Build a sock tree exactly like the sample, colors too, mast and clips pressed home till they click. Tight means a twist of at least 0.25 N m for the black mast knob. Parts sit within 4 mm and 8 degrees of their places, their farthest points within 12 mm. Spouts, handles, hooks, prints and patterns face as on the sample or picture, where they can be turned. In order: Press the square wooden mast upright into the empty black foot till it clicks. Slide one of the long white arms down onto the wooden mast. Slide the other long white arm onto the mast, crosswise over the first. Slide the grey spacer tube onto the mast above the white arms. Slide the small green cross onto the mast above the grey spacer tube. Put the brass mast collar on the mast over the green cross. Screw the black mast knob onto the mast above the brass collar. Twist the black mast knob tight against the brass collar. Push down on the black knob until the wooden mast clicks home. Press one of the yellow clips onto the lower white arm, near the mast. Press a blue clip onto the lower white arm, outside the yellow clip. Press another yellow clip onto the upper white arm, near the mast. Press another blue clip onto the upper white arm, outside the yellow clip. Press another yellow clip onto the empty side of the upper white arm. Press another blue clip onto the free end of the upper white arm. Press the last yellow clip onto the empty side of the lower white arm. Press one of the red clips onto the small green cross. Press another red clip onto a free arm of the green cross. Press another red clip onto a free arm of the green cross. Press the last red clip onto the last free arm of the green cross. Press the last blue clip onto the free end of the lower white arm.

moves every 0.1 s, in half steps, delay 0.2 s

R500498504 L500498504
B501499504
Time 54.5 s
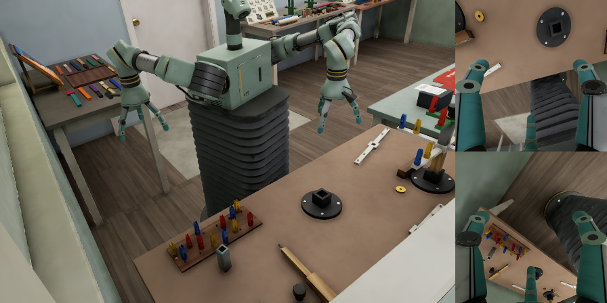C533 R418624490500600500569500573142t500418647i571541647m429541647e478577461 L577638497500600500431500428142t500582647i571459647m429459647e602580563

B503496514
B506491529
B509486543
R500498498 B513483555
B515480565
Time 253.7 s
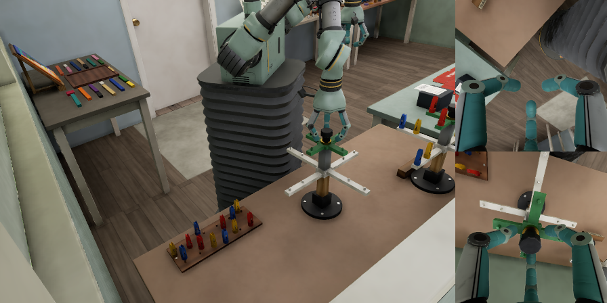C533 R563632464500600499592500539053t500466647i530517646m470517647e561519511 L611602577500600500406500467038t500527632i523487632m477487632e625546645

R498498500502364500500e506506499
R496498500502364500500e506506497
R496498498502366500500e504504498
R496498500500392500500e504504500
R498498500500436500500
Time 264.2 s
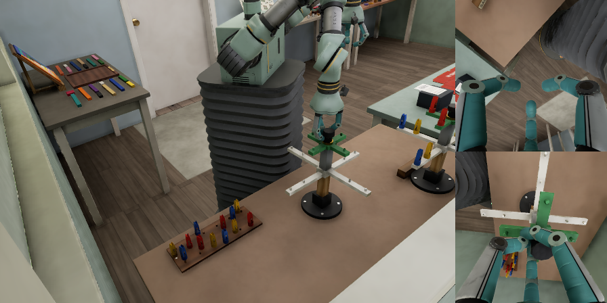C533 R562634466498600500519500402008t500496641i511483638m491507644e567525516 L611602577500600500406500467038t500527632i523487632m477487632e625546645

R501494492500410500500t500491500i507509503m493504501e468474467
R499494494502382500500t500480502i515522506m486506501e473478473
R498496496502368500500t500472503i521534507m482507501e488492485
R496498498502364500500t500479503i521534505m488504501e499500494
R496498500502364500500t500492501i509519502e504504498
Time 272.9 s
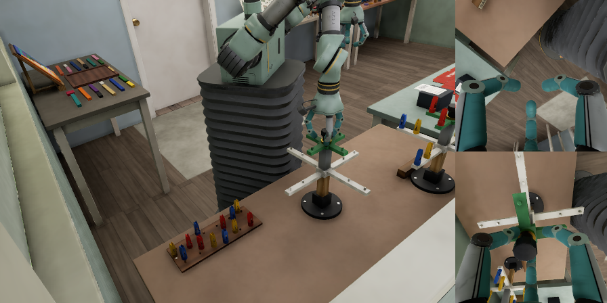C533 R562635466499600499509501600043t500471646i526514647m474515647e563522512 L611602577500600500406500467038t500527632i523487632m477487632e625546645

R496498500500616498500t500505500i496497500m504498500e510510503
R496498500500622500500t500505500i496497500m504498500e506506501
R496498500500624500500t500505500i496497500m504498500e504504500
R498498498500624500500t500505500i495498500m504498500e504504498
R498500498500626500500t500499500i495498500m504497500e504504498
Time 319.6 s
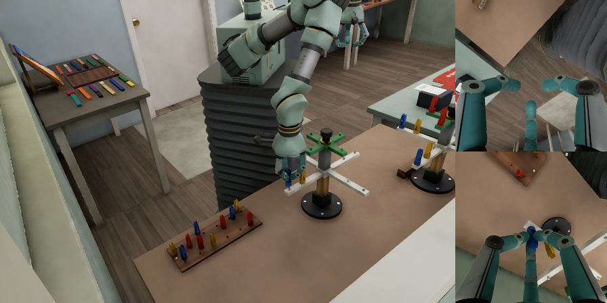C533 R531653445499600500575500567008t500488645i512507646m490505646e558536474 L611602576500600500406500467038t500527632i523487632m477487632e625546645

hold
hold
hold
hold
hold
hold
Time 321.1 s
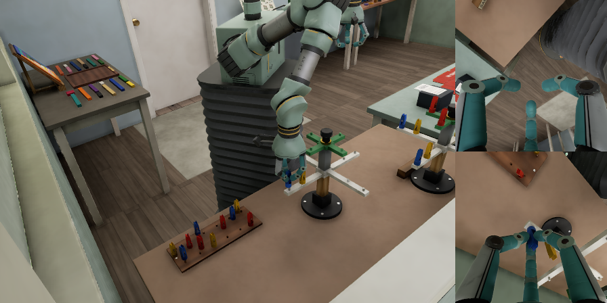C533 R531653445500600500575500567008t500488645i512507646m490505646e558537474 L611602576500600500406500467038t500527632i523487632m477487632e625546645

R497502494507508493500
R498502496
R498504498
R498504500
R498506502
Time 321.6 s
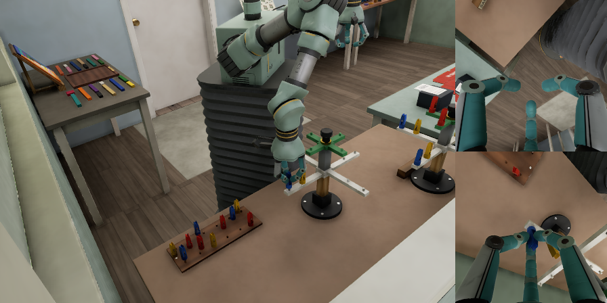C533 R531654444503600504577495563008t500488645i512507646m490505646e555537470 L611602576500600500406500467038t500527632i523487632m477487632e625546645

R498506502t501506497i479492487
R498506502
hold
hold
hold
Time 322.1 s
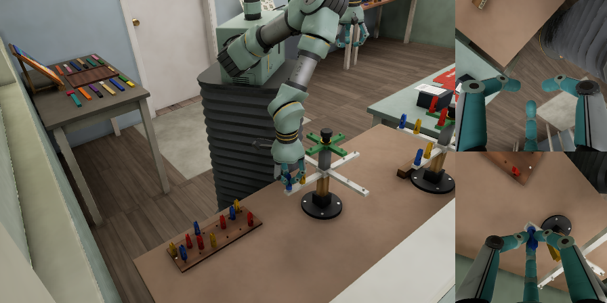C533 R531656444503600504577495563008t500488645i512507646m490505646e556538469 L611602576500600500406500467038t500527632i523487632m477487632e625546645

R498510500
R500520500
R500526498
R500528498t501506497i481493489m519497491
R498530498t501507496i477492486m521496489
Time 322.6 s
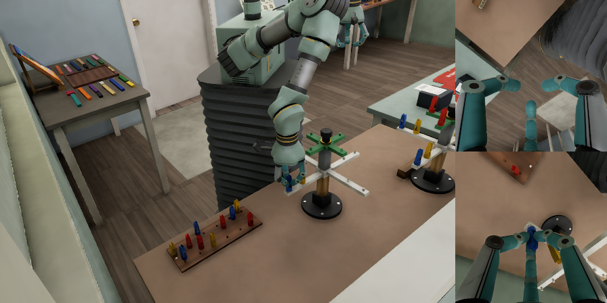C533 R531657443503600504577495563008t500489645i512507646m490505646e556540468 L611602577500600500406500467038t500527632i523487632m477487632e625546645

R500522498t501508496i476493486m523495487
R500514500t501507497m524495486
Rt500510495i480491489m521489487
hold
hold
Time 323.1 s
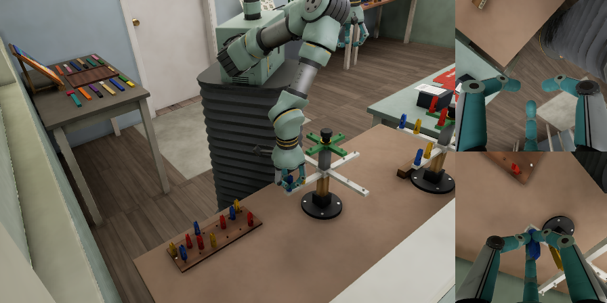C533 R531660443503600504577495563005t500491643i511504644m491504645e556542466 L611602577500600500406500467038t500527632i523487632m477487632e625546645

hold
R498520500
R498526500
R498530500
R498530500
R500530500
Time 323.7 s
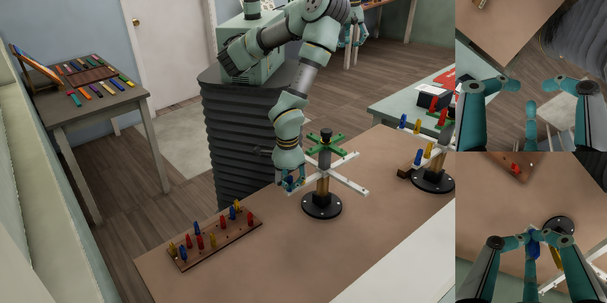C533 R531661443504600504577495563005t500491644i512503644m491503644e556543466 L611602577500600500406500467038t500527632i523487632m477487632e625546645

hold
hold
R498520500
R498510502e502506498
R496502502e500498502
R496492504e501492506
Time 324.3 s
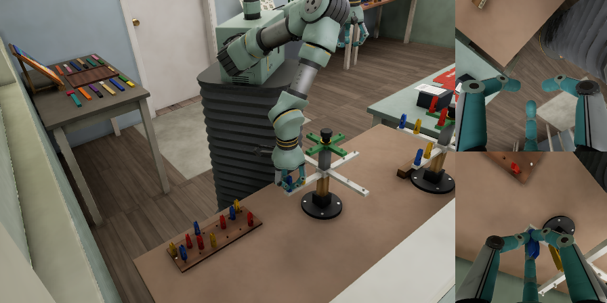C533 R531661443504600504577495563005t500490644i512502644m491502644e556543466 L611602577500600500406500467038t500527632i523487632m477487632e625546645

R496484504e501488510
R496478504
R496480504
R496482504t500511493i478492487m522491485
hold
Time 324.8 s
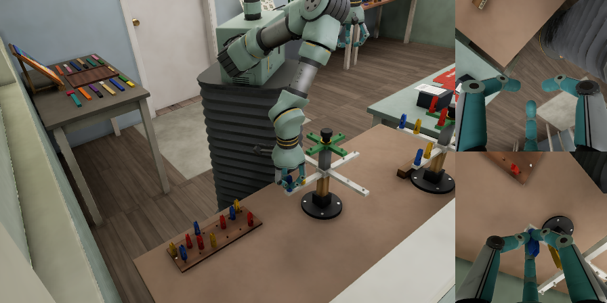C533 R531659443503600505577494563005t500490644i512502645m490503646e556541467 L611602576500600500406500467038t500527632i523487632m477487632e625546645

hold
hold
hold
Re477480495
Rt500509495i478492486m523491484e448464482
Re424456472
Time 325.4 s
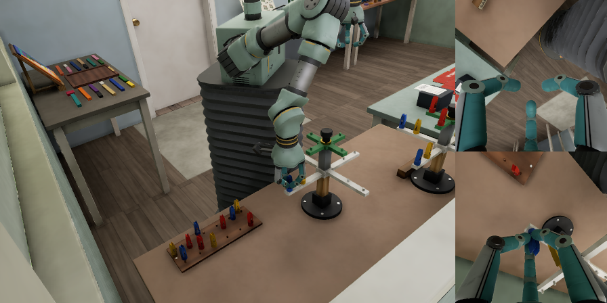C533 R531659443503600504577495563005t500491644i512502646m490502646e555540467 L611602576500600500406500467038t500527632i523487632m477487632e625546645

Re422460472
Re429470476
Ri478492485m524491483e439478479
Re450484484
Rt500507496i482493489m520492487e460488488
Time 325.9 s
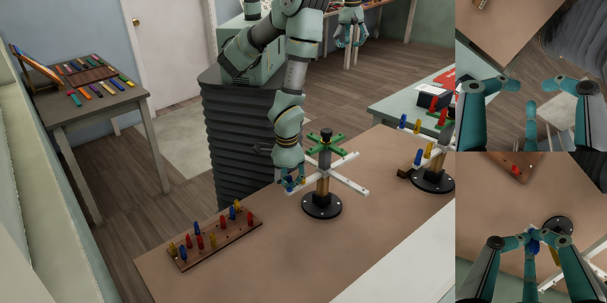C533 R531659443503600505577495563005t500491644i512502646m490502646e540533461 L611602576500600500406500467038t500527632i523487632m477487632e625546645

R498488504t500503499i493497497m508497496
Rt500499500i500501500m499500500
R498486504t500498500i501501500m498501500
R499488506t500497500i502502500m498502500
R500476504t500496500i503503500m497503500
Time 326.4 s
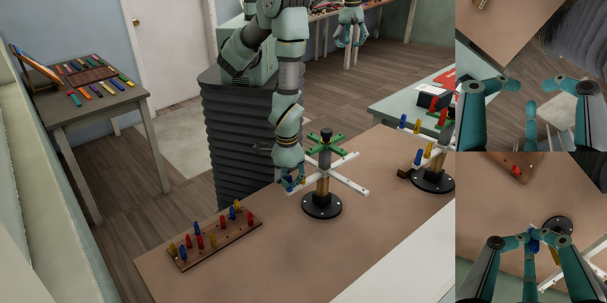C533 R531658443503600504577495563008t500490644i513502647m488502647e531530458 L611602576500600500406500467038t500527632i523487632m477487632e625546645

R500460504t500492501i505506500m493507500
R502440504t500492501i504506500m494507499e532462555
R507426511t500495502m496505500e538456568
R520416520t500498501i501503500m499502500e548450587
R534410530498498502500e558450608
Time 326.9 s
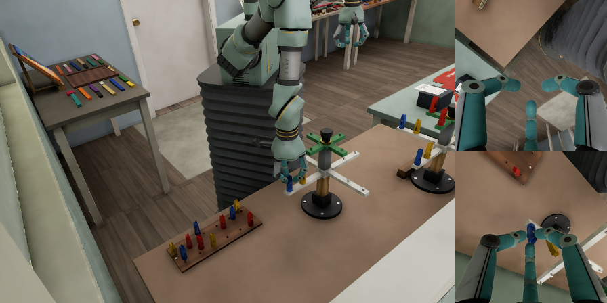C533 R531652444503600504577495563021t500482645i517507646m483508647e534526463 L611602576500600500406500467038t500527632i523487632m477487632e625546645

R551406543496496502500
R562404551494494505500
R571404558494494505500t500499500
R577406562494494505500
R582412563
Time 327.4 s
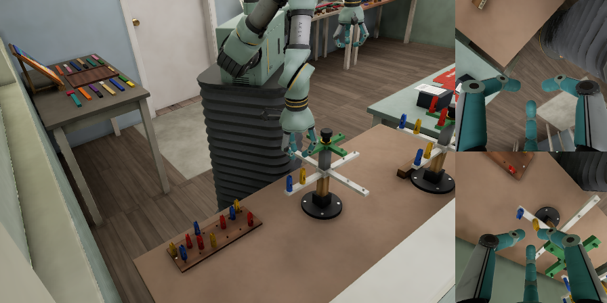C533 R539633450502600502576497565025t500480646i518510646m481510647e544515487 L611602576500600500406500467038t500527632i523487632m477487632e625546645

R581420561e529494630
R573438554e509492594
R563458543e492488557
R544486529e495494525
R526506517e503502506
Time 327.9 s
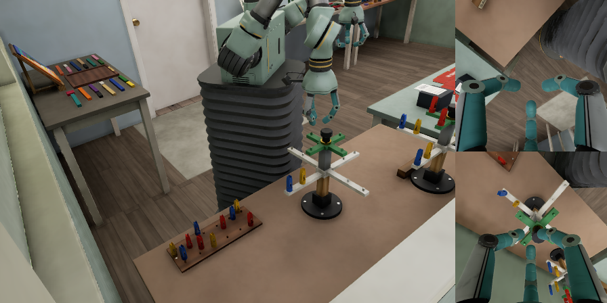C533 R558614464500600499575501567026t500479646i518510646m481510647e551511521 L611602577500600500406500467038t500527632i523487632m477487632e625546645

R511512507
R502508502
hold
hold
hold
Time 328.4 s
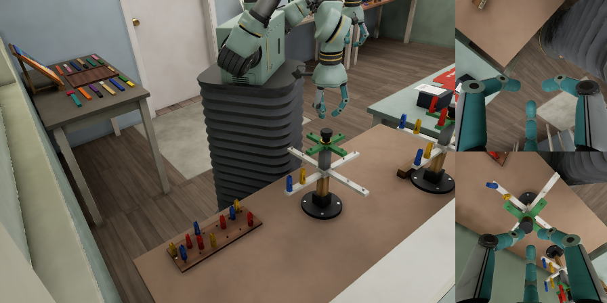C533 R563614468500600500575500567026t500479646i518510646m481510647e551511522 L611602577500600500406500467038t500527632i523487632m477487632e625546645

hold
hold
hold
R498498498
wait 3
B500499498
B498497491
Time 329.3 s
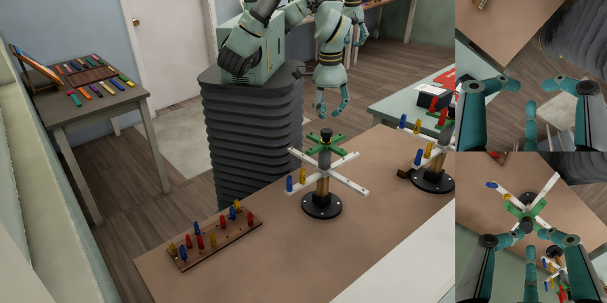C533 R563614468500600500575500567026t500479646i518510646m481510647e551511521 L611602577500600500406500467038t500527632i523487632m477487632e625546645

B495493479
B493489467
B491485455
B488482445
B485479436
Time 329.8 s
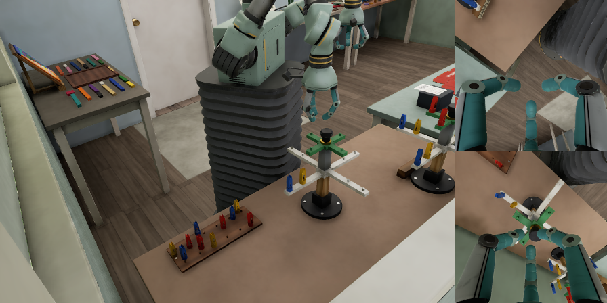C533 R553614463500600500579500561026t500479646i518510646m481510647e546511518 L608602569500600500404500474038t500527632i523487632m477487632e626546638

B484476430
B483474424
B482474420
B481474417
B481473417
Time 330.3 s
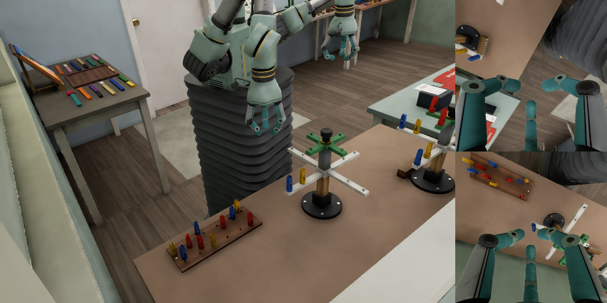C533 R506615449500600500593500538026t500479646i518510646m481510647e513511504 L588602536500600500400500501038t500527632i523487632m477487632e624546596

B482473419
B483475423
B484477429
B485479436
B487481444
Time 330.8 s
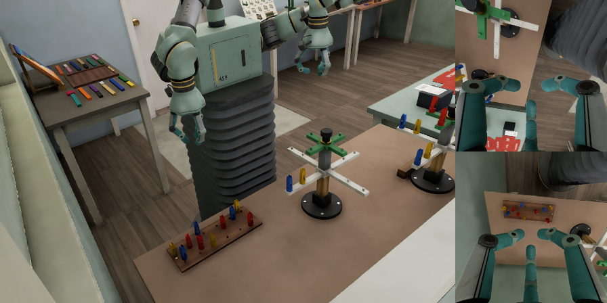C533 R460615449500600500599500513026t500479646i518510646m481510647e485511500 L562602512500600500404500526038t500527632i523487632m477487632e614546564

B490484454
B493488465
B495492477
B498497488
hold
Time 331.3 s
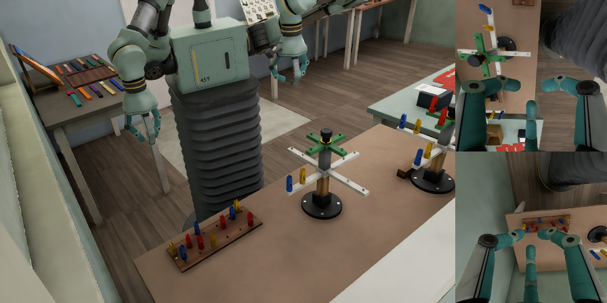C533 R430615455500600500600500496026t500479646i518510646m481510647e461511502 L541602500500600500409500542038t500527632i523487632m477487632e600546541

hold
hold
hold
hold
hold
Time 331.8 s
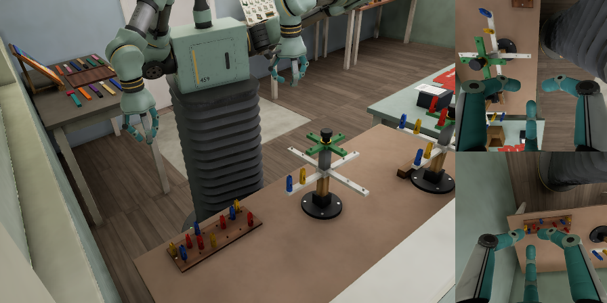C533 R430614456500600500600500495026t500479646i518510646m481510647e459511502 L541602499500600500410500543038t500527632i523487632m477487632e599546538

hold
hold
hold
hold
hold
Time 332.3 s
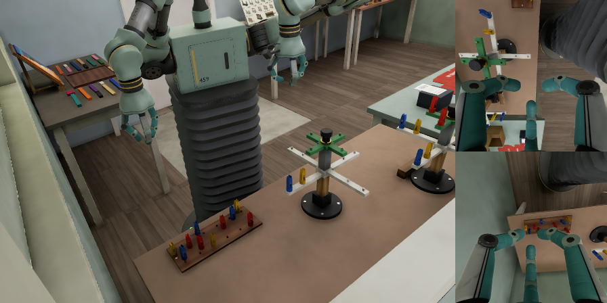C533 R429615456500600500600500495026t500479646i518510646m481510647e459511502 L541602499500600500410500543038t500527632i523487632m477487632e599546538

hold
Lt500502502i502499502m498499502
Lt500513510i512493510m488493510
Lt500531516i529483516m471483516
Lt500543512i539477512m461477512
Lt500540504i534480504m465480504
Lt500525498i521488498m478487498
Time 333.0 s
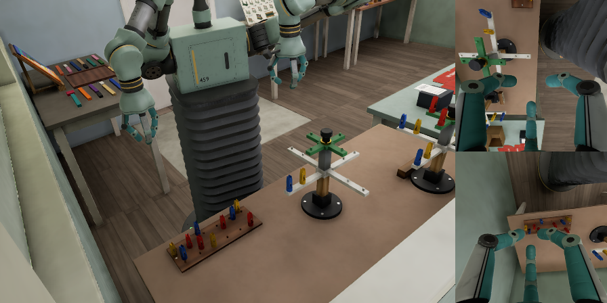C533 R429614456500600500600500495026t500479646i518510646m481510647e459511502 L541602499500600500410500543066t500541643i535480643m465480643e599546538

hold
Lt500504499i504498499
hold
L487512495500510500500t500488500i492504500m507504500
L468540483500530500500t500487500i489506500m511506500
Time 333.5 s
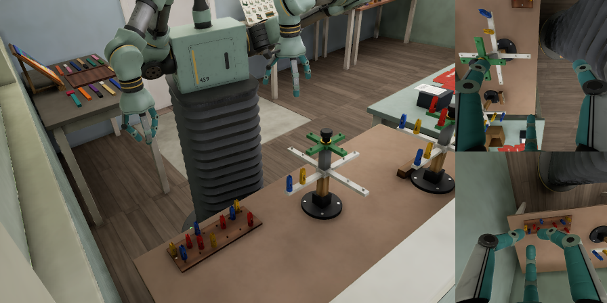C533 R429614456500600500600500495026t500479646i518510646m481510647e459511502 L541602499500600500410500543142t500582647i571459647m429459647e599546538

L446572468500552500500t500489500i490506500m510506500
L429598456500570500500t500493499i491505499m509505499
L420610449500580500500t500494500i490506500m510506500
L416618447500584500500t500495500i490506500m510506500
L416618449498584500500t500495500i490506500m511506500
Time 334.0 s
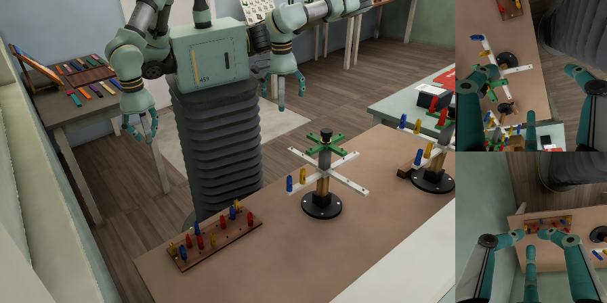C533 R429615456500600500600500495026t500479646i518510646m481510647e459511502 L531617492500600501432500573113t500565647i555468647m444468647e593552523

L416618451498584500500t500493500i490506500m510506500
L416618449498584500500t500492500i490506500m510506500
L416618449498586500500t500492500i490506500m510506500
L418618449498586500500t500492500i490506500m510506500
L418618449498586502500t500491500i490506500m510506500
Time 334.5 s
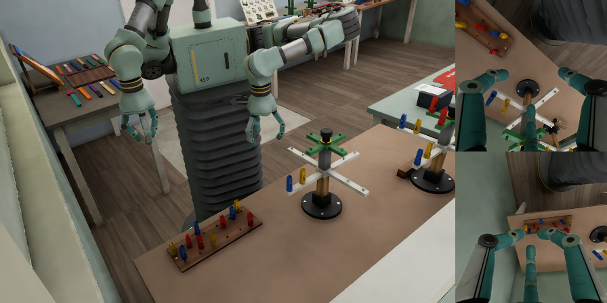C533 R429614456500600500600500495026t500479646i518510646m481510647e459511502 L514641481500600501482499598086t500556647i542476647m458476647e580563506

L418618449500584502500t500492500i489506500m510506500
L420618449500584500500t500489500i489506500m511506500
L426610452498578500500t500488500i495503500m505503500
L435596459498570500500t500488500i495503500m505503500
L450576469498554500500t500487500
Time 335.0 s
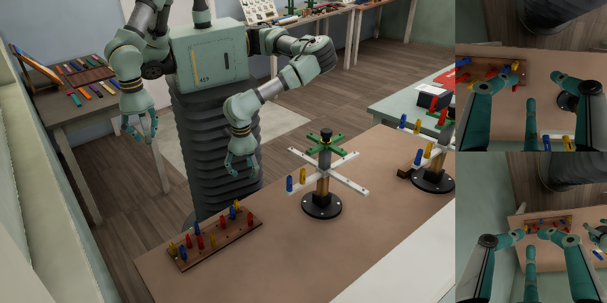C533 R429615456500600500600500495026t500479646i518510646m481510647e459511502 L497667469500600501544499590054t500542647i527485647m473484647e560578491

L470556481498534500500t500498499i495503499m505503499
L485534492498518500500t500495498i491505497m509505497
L496516498t500498499i499501499m501501499
Lt500493499i496502498m504502498
Lt500491498i493504497m507504497
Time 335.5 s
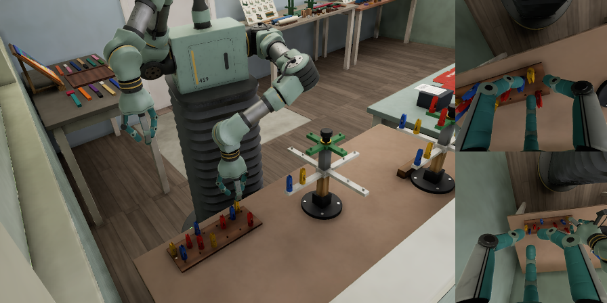C533 R429615456500600500600500495026t500479646i518510646m481510647e459511502 L488681463501600500570499571034t500530646i519489645m480489645e546589486

Lt500502501i503498501m498499501
Lt500502502i506496503m494497503
hold
Li504498501
hold
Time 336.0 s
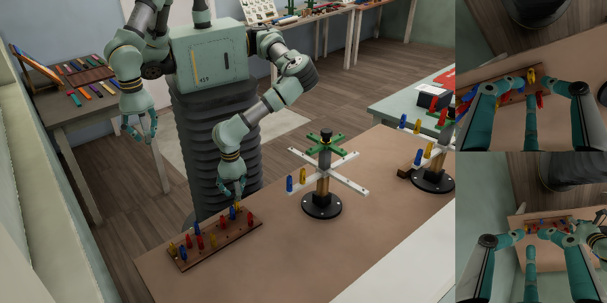C533 R429615456500600500600500495026t500479646i518510646m481510647e459511502 L488682463501600500570500571034t500527646i521488646m479488646e546590486

hold
L504498504
hold
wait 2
L500496502
hold
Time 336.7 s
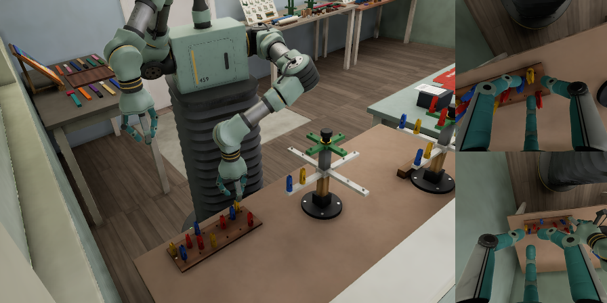C533 R429615456500600500600500495026t500479646i518510646m481510647e459511502 L489682463501600500570500571038t500527647i523487646m477487647e546590486

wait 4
L500518502500502502500t500494500i496502500m505503500
L500538502
L500552502t500494499i496502500m505503499
L500550502t500494499i496502500m505503499
L500538502t500495500i496502500m505503500
L500528502t500496500i496502500
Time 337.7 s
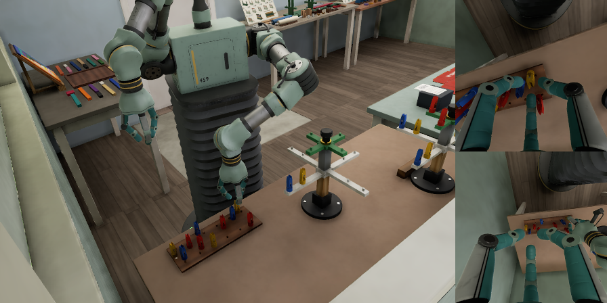C533 R429615456500600500600500495026t500479646i518510646m481510647e459511502 L489687463500600500571500570028t500521647i520488646m481489647e546594487

Lt500496500i496503500m504502500
Lt500495500i496503500m505503500
Li496503500m505503500
Lt500496500i496502500m505503500
Lt500497499i496502498m505502498
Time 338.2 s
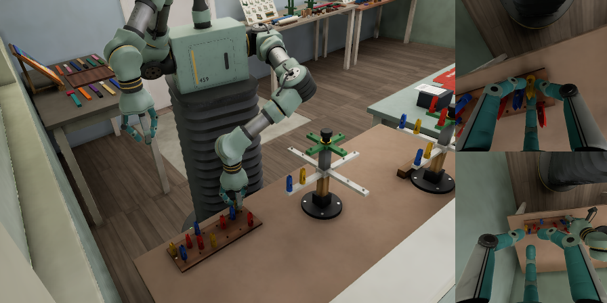C533 R429615456500600500600500495026t500479646i518510646m481510647e459511502 L489693463500600500571500570014t500514646i515492647m487493647e545598487

Lt500491495i488506493m513507492
Lt500485491i481511487m520511486
Lt500484490i479511486m522512484
Lt500486492
Li481509488
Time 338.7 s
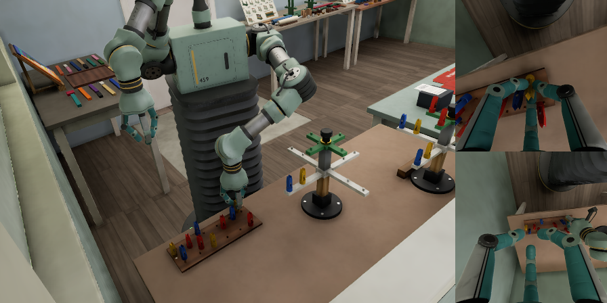C533 R429615456500600500600500495026t500479646i518510646m481510647e459511502 L489693463500600500571500570008t500510646i512494646m490494647e545598487

hold
Li480508488
hold
L500494504
L505478506500496500500
L512456513500488500500
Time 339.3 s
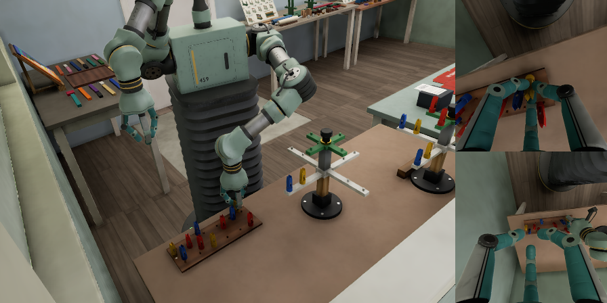C533 R429615456500600500600500495026t500479646i518510646m481510647e459511502 L489693463500600500571500570006t500509645i512495645m490495646e545598487

L530434535500468500500
L551422559500450500500e578452517
L569418581500434500500e600456529
L580416588500428500500
L584416583500428500500t500489494i479507488
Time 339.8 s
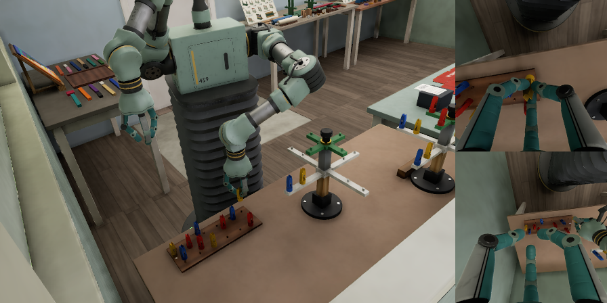C533 R429615456500600500600500495026t500479646i518510646m481510647e459511503 L496681471500600500551500586005t500508644i512495645m490495646e556589489

L585422575500430500500
L585424561502434500500
L588424548502434500500
L594422534502434500500
L601422521502432500500t500492496i482505491m520508488
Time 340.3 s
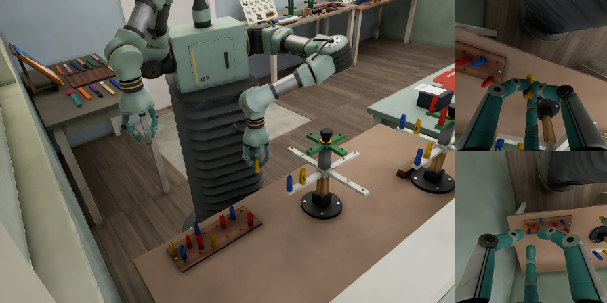C533 R429615456500600500600500495026t500479646i518510646m481510647e459511502 L512665486499600500507501600005t500508644i511495645m490496646e574582498

L609420506502432500500t500490494i480506489m522509485
L612422493500430500500t500494497i485503493m517506490
L609434488500434498500
L599452485500440498500
L581482485502454498500
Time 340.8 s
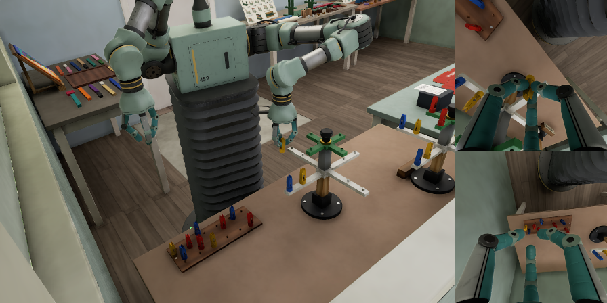C533 R429614456500600500600500495026t500479646i518510646m481510647e459511502 L537648488499600500453500588006t500508645i511494646m489496646e597571521

L561508485502464500500
L535526488t500494497m518505489
L515530492500490498500
L504522496
hold
